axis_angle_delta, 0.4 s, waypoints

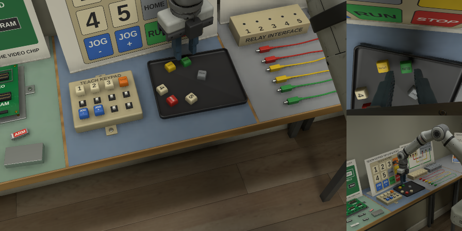R 675 61 49, 0 0 -100, 17 -99 0, 29. Camera 89 281 685, 55 -17 -82, -33 -94 -2

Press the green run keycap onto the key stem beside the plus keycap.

position: 0.1 -0.3 -0.4; rotation: -0.01 0.00 1.00 2.4
